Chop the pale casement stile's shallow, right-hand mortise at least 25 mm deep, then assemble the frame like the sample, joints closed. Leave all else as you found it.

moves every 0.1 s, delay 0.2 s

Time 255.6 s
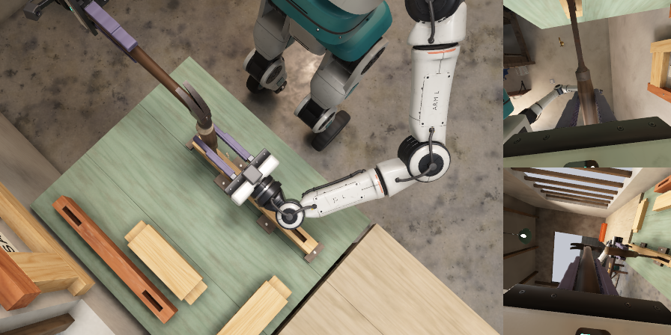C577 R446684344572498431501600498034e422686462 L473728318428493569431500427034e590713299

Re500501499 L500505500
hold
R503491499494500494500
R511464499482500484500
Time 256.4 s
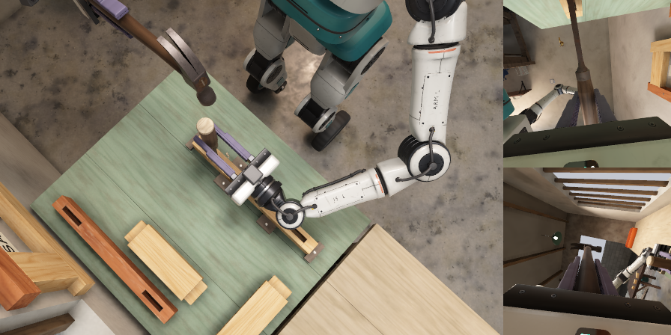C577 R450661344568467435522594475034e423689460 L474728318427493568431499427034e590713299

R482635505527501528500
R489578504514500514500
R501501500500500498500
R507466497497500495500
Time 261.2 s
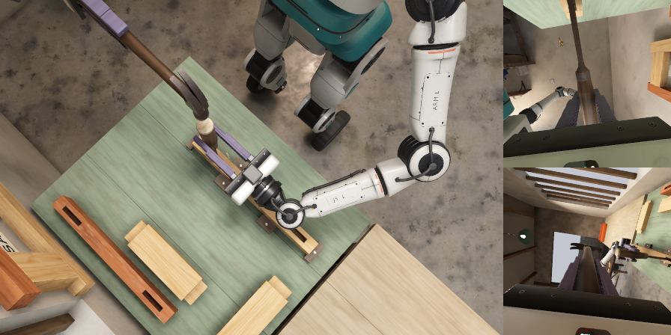C577 R445674345572500431499600500034e421680462 L474728318428493569431499427034e590714299

R507471502 L501506500
R498526501502500502500
R489595501520500521500
R484636504527500528500
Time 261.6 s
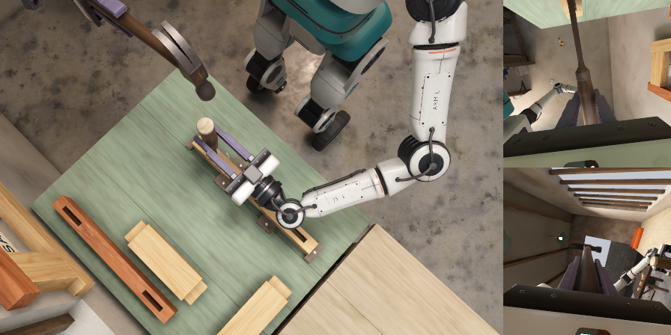C577 R449664345569468435521595476034e423690461 L474728318427493568431499427034e590714299

R491578504514500514500
R502501500500500498500
R507465497497501495500
R508446497493500492500
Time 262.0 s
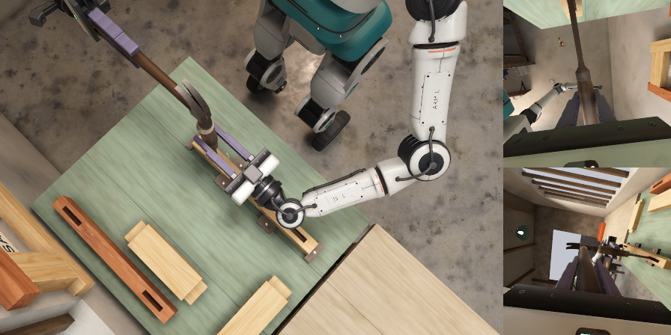C577 R445696346573496431500600495036e423690461 L474728318427493568431499427034e590713299

R509414497484500484500e498493499
R509406498480500479500e498498494 L501505500
R504450500489500489500e500503496
R498518501503499503500e501501502
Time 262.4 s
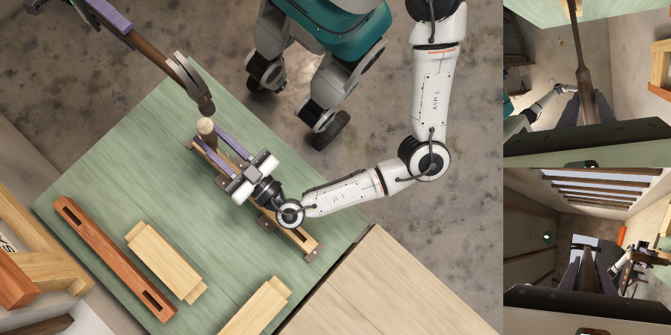C577 R449669345569473433518596479034e423689462 L474728318428493569431499427034e590714299

R488597501519500520500e500496505
R483637503527500528500e500497502 L500506500
R490579504515500514500e500501499
R501499500501500499500e501500503
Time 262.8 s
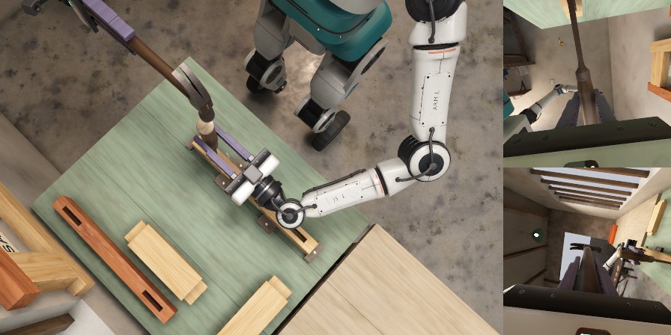C577 R446690345572497431500600496034e423687462 L474728318427493569431499427034e590714299

R503450496502501499500e497484504 L501506499
R501425495503500499500e494472500
R500439497e495477497
R500478499e498492497
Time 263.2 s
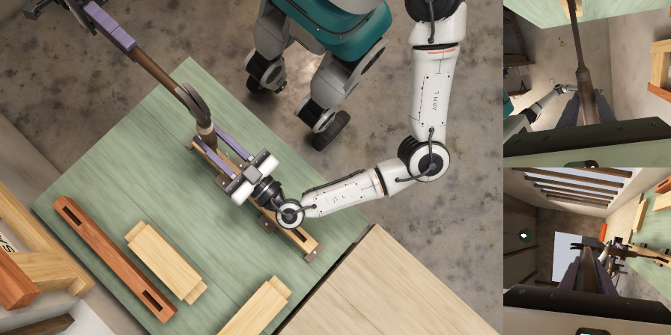C577 R445684345572498431501600498034e423687462 L473728318428493569431500427034e590714299

Re500502499
R500495500e501506500
Re501505500
Re500503499
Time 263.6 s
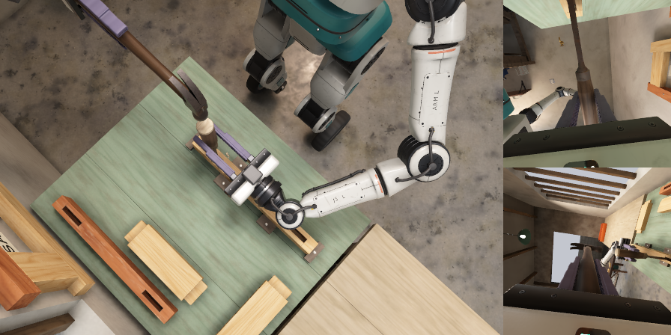C577 R445674344572500431500600500034e421680462 L474728318428493569431499427034e590714299

Re500503499
Re500503499
Re500503499
Re500503499
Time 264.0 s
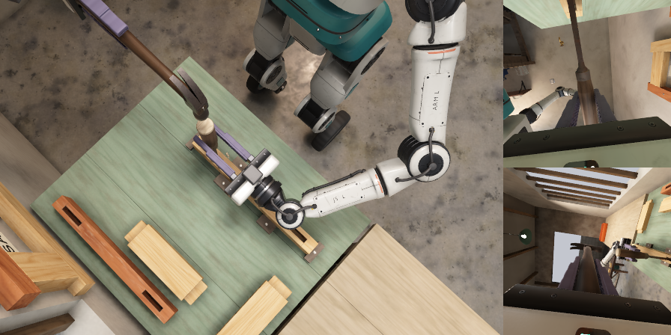C577 R445674344572500431500600500034e421680462 L474728318428493569431499427034e590714299

Re501505500
hold
hold
R510466499482500484500
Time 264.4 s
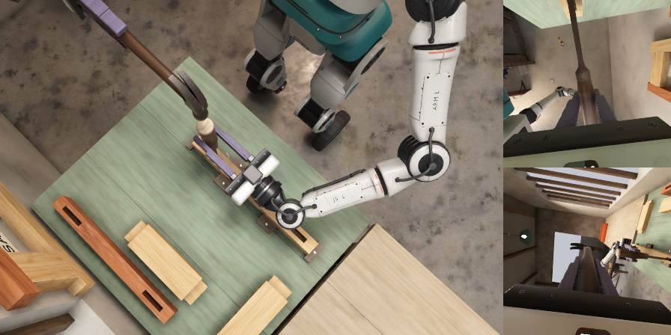C577 R445674344572500431500600500034e421680462 L474728318428493569431499427034e590713299

R517442500470500473500
R509470502
R498525501502500501500
R488595501520500521500
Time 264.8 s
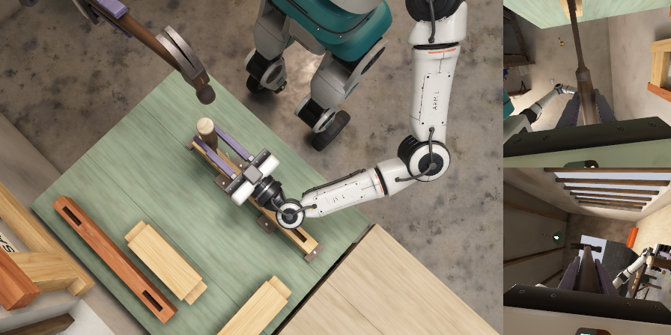C577 R450661345568466435523594474034e423690461 L474728318428493569431499427034e590714299

R484636504528500529500
R490578504515500514500
R501501501500500498500
R507465497497500495500
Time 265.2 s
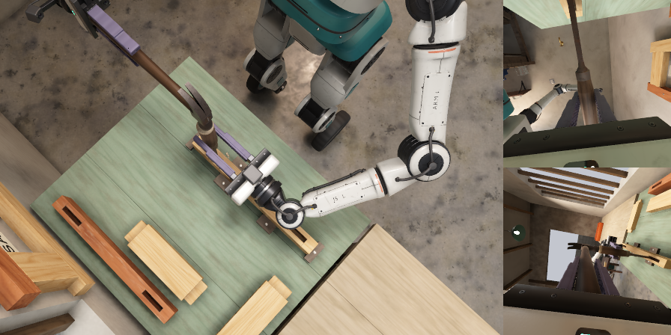C577 R445696346573500431497600497040e423688462 L474728318427493568431499427035e590713299

R509446496493500491500
R510414497483500484500e498494499
R509407499480500480500e498497495
R504450500489500489500e500502496
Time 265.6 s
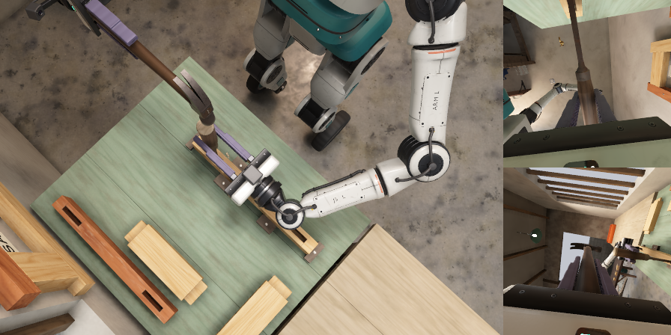C577 R448680345571484432510599488034e423690462 L474728318428493569431499427034e590713299

R497517501503500503500e501502502
R488597501519500520500e500497505
R482637503527500528500e499496500
R490579504515500514500e500501499
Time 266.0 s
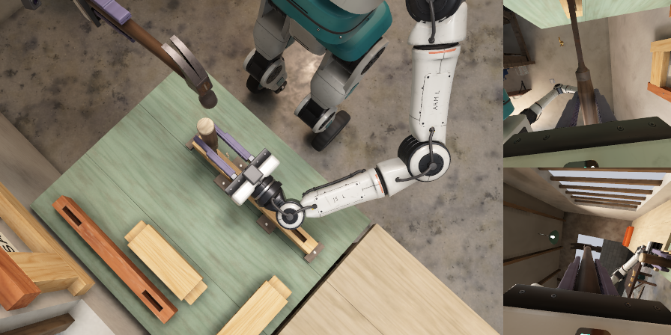C577 R448680345572488431506599489034e423687462 L474728318428493569431499427034e590714299

R500496500500501498500e501502502
R503447498502501499500e497482505 L500497500
R501419497500500498500e494473499 L500499500
R501440498e496482497 L501504500
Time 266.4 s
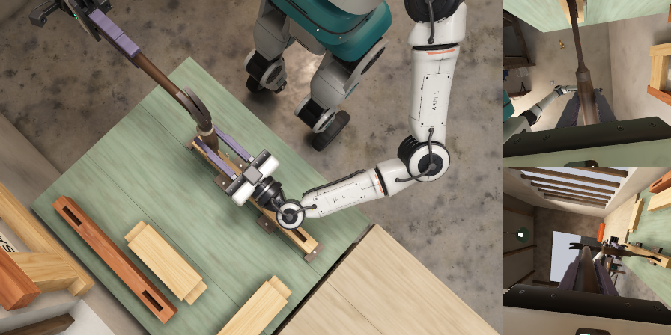C577 R445689345572500431500600499034e422686462 L473730318427494568431499427034e590714299

R500478499e499496498 L501505501
Re500503498
L500504501
hold
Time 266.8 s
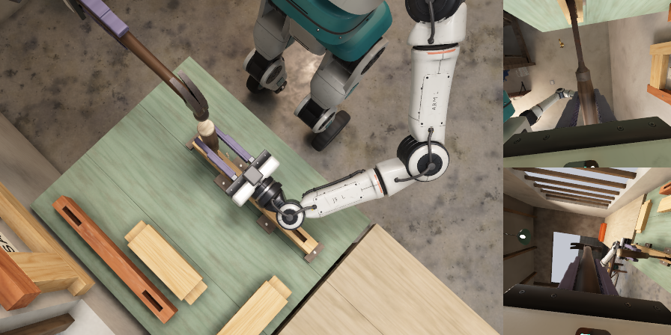C577 R445674344572501431499600501034e421680462 L474731318427494568431499427034e590714299

L500505501
L500499500
L500496500
L500493501
L500490501
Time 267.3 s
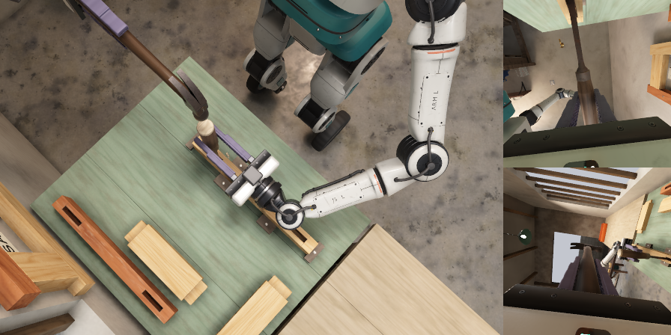C577 R445674344572500431500600500034e421680462 L474731318427494568431499427034e589714299

L501489501
L501492500502500501500
L501497499504500503500
L501501500503500503500
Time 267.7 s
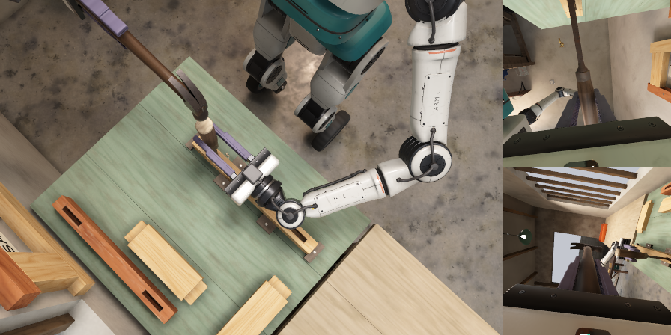C577 R445674344572500431500600500034e421680462 L474727318427494568431500427034e591713298

L501503500
hold
hold
hold
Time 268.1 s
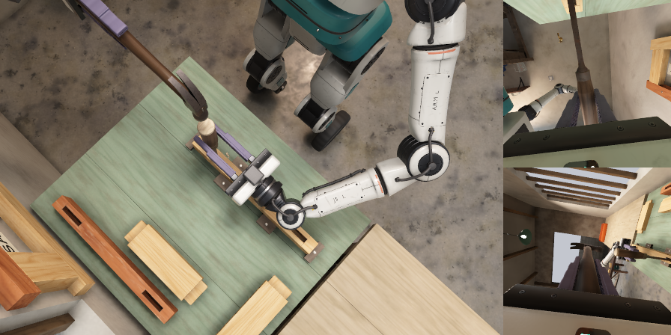C577 R445674344572500431500600500034e421680462 L474727318427489568432500427034e590714299

L500501500
L500503500
L500504500
L500504501
L500504501
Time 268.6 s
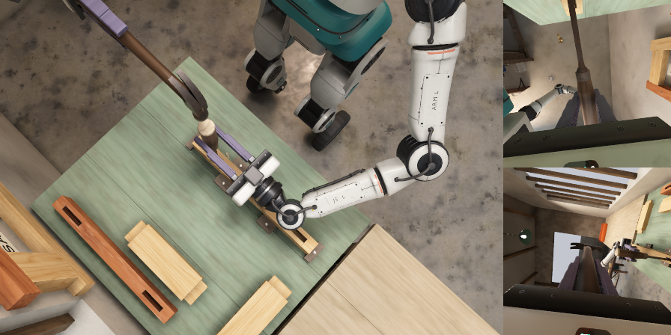C577 R445674344572500431500600500034e421680462 L474728317427489568432500427034e590715300

L500504500
L500504500
hold
hold
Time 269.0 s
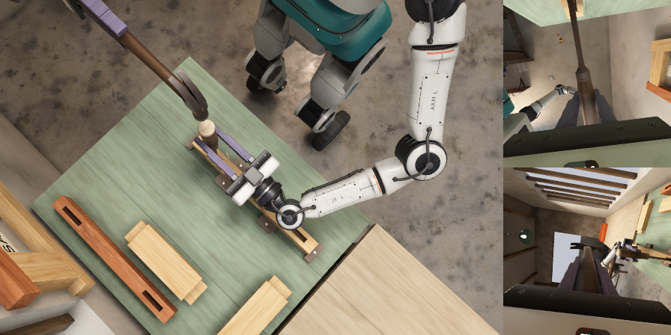C577 R445674344572500431500600500034e421680462 L474729318428489568431500427034e589715300

R514466497483500485500 L500505500
R524443495471500476500
R514471498 L501505500
R498526500502500502500
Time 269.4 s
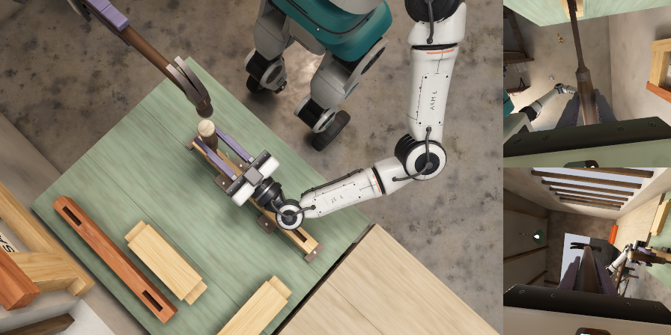C577 R449665344571480432512598484034e422683462 L474729318428489568431500427034e589715300

R486595503520500521500
R481635508528500528500e498488504
R488577506515500514500e499494502
R501499501501501500500e501502503
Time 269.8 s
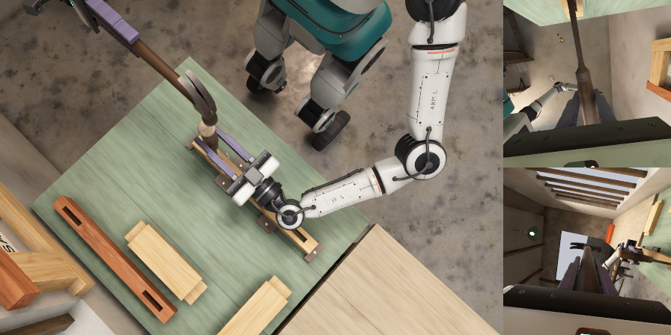C577 R447694345573504431494600500037e422686462 L474729318428489568432500427035e589715300

R507466497498501496500e500496504
R509447496494500492500e499494501
R512415495484500485500 L501506500
R512406496480500481500
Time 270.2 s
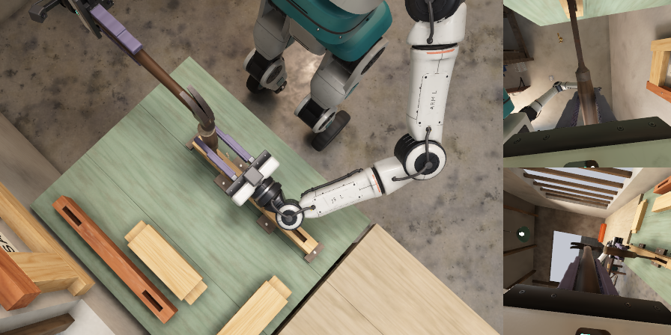C577 R448684344572493431503600493034e423687462 L474729318428488568431500427034e589715300

R505450499489499489500
R496518501503499502500
R486597503519500519500
R480636507527501528500e499494504 L500506500
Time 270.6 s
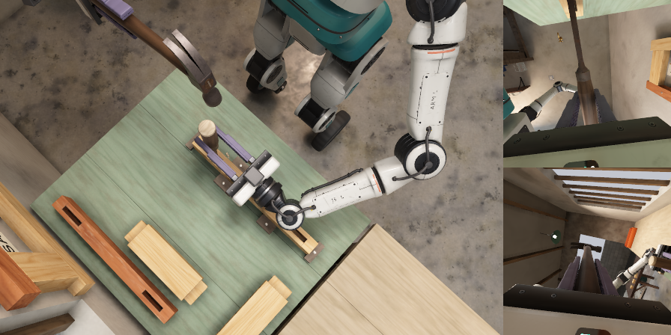C577 R452663343570474434516597479034e423687460 L474729318428488568432500427034e589716300

R488578505515500514500e500498502
R499501500502501499500 L501505500
R502453496502501497500
R499431495503500497500 L501505499
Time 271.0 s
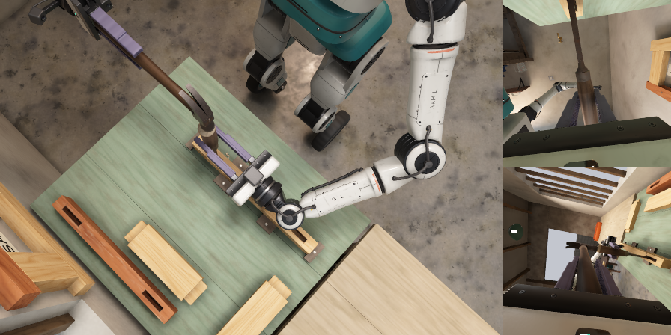C577 R446696345573501431496600498037e423687461 L474729318428489568432500427034e589716300

R499443497500500497500
R500479500
hold
R499495499496500497500
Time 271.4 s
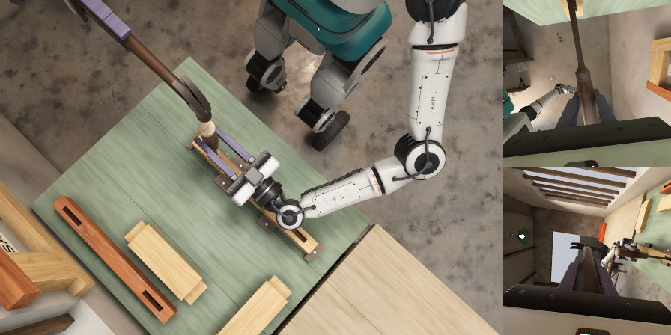C577 R446676344572503431499600503034e421681461 L474729318428488568431500427034e589716300

R500496499
R500497500496500496500
R500497500
hold
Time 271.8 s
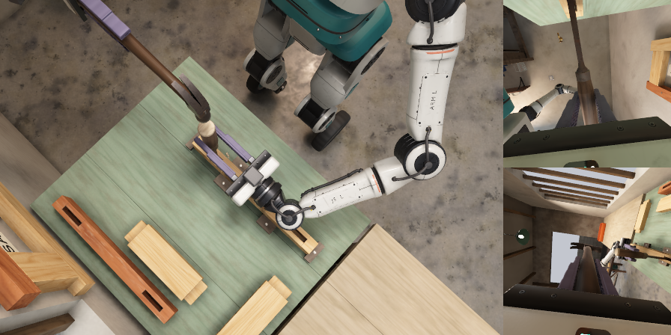C577 R446676344572502431499600501034e421681461 L474729318428488568431500427034e589716300

R502492499495499495500
R511464497482500485500
R518443497472501477500
R511471500 L501504500
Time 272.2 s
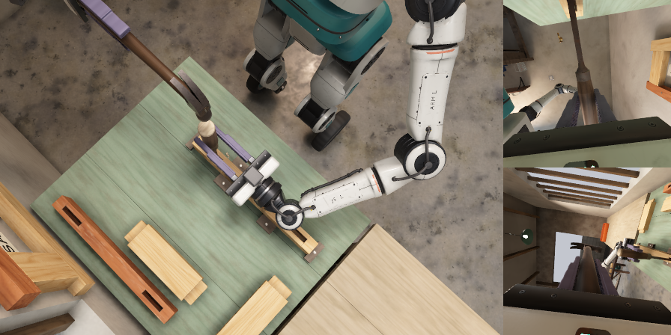C577 R447673343572495431503600496034e421682461 L474729318428488568431500427034e589716300

R498524501502499502500e500497503
R487595503520499521500e498486507 L500505500
R481634507527500529500e499493503
R489578506515500514500e501502502
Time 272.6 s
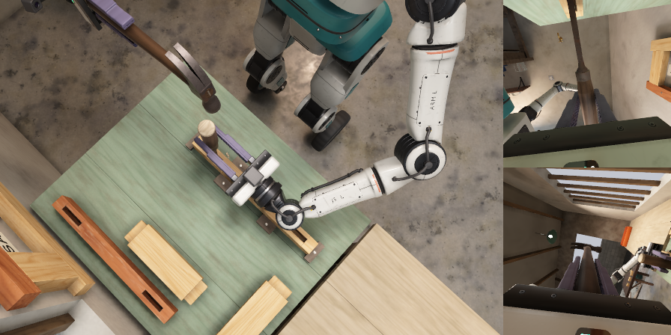C577 R450672343572481433511598484034e423688460 L474729318428488568431500427034e589716300

R500501500501501498500e501502503
R507466496497501495500e500494506
R509446496493500492500e499494502 L501506499
R511414496484500485500e499499497 L501505500
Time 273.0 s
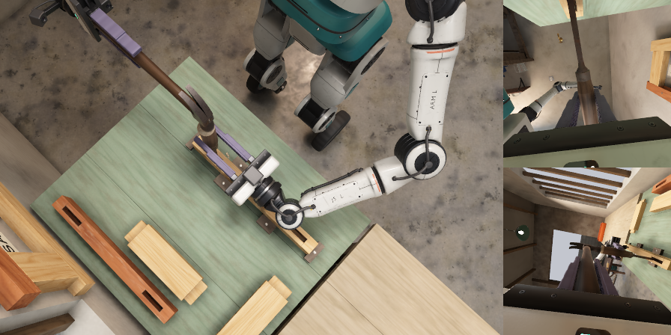C577 R447692344572496431501600495034e423688462 L474729318428488568431500427034e589716300

R511407496480500480500e500506493
R505450498489500488500e500504495
R497518501503499502500e501501502
R486597503519500520500e501497507
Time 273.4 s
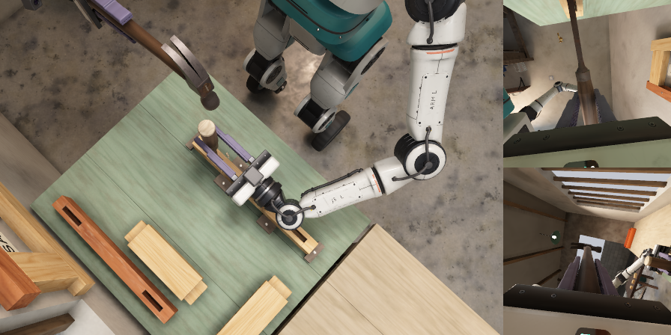C577 R451661343569469434520595476034e422687460 L474729318428488568431500427034e589716300

R480637507527500529500e500497503
R488578506515500514500e500501500
R500499500501501498500e501502503
R502452495501501497500e497485502
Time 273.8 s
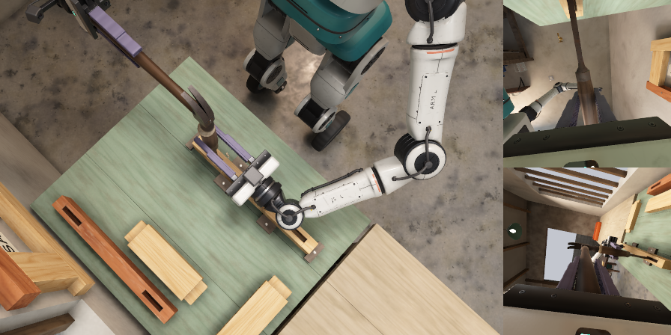C577 R446697345573501432496600498040e422687461 L474729318428489568432500427034e589716300

R499430494502500497500e495475499 L501506499
R499442497500500497500e496482496
R499479500e499495499 L501505500
Re500501500 L500505500
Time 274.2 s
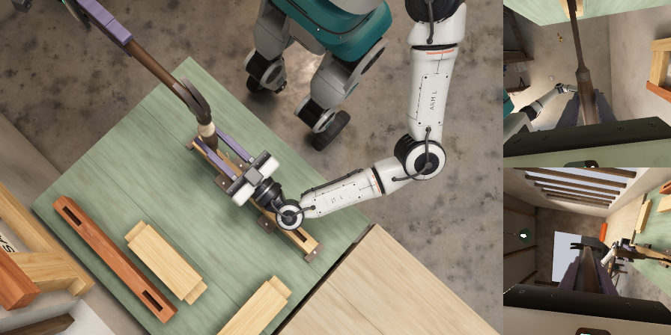C577 R446677343573499431500600499034e421682461 L474729318428488568431500427034e589716300

R500495499
R503490499494500495500
R513462497482500485500
R519441496472500477500 L500506500
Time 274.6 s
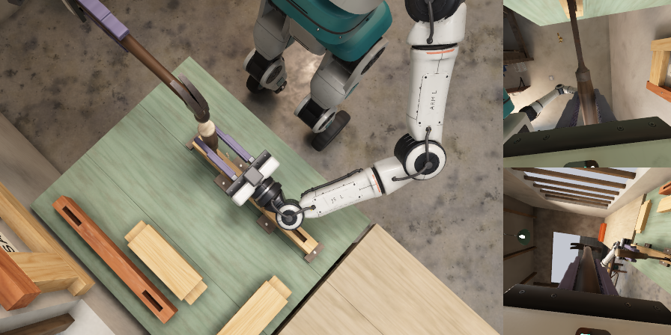C577 R446675343572501431500600500034e421680461 L474729318428488568431500427034e589716300

R511470498483500486500
R498524501502499502500
R486595504520500520500
R481635508527501528500
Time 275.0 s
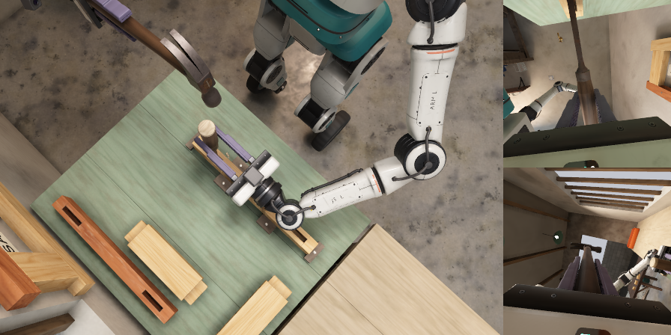C577 R451663342570472434517596478034e422688459 L474729318428488568431500427034e589716300

R488578506515501514500
R501500500500500498500 L501505500
R507466496497500495500
R509445495493500492500 L501506499
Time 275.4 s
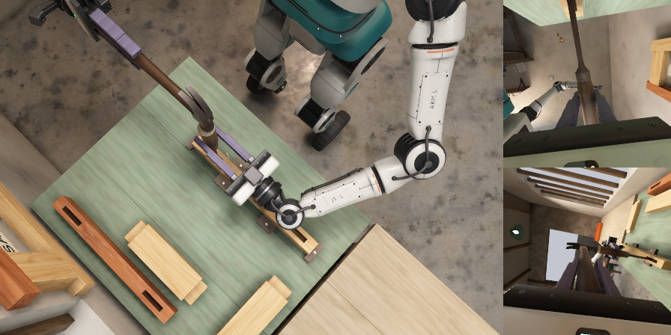C577 R446696345572500431497600497036e423688461 L474729318428489568432500427034e588716300

R512414495484500485500e498493497
R512407496480500480500e498499492 L501505500
R505451498489499488500e500504495
R496518501503499502500e500500500
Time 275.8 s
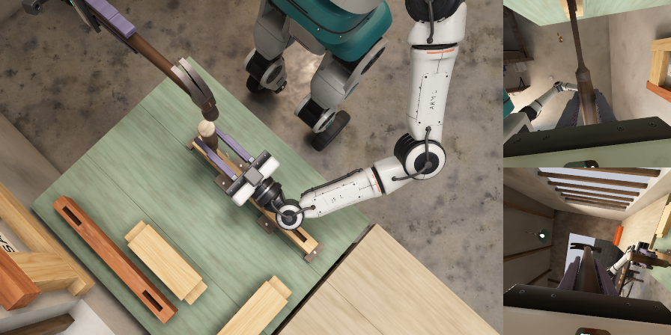C577 R451663342569472433517596477034e422687460 L474729318428488568431500427034e589716300

R486597504519500520500e500495506
R480637508527501529500e500497504 L500506500
R488579506515501514500e501503502
R500499500501500498500e501501502
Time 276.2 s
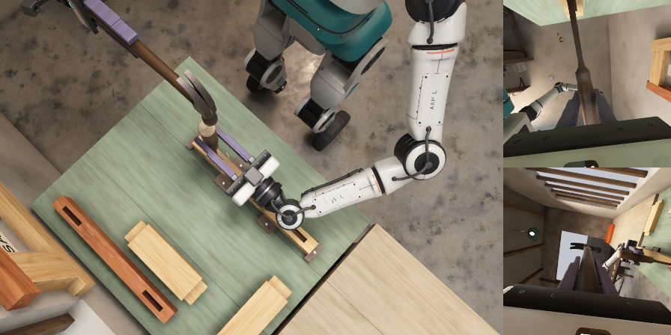C577 R447689344572501431496600498034e422685461 L474729318428488568432500427034e589716300

R502453496501500496500e497485501
R500431495502500496500e495477499
R500444498500500497500e496483497
R499479500499500498500e499495499 L501505500
